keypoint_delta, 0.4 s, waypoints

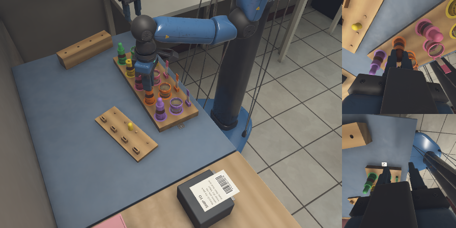R -162 647 1075, 0 100 0, 71 0 70, 46. L -78 683 692, 0 100 -1, 27 1 96, 15. Base. Camera 792, 0 77 63, 100 0 0

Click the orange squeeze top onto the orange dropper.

R497500498501501501501500501 L500508499496499487504500517 B500500500
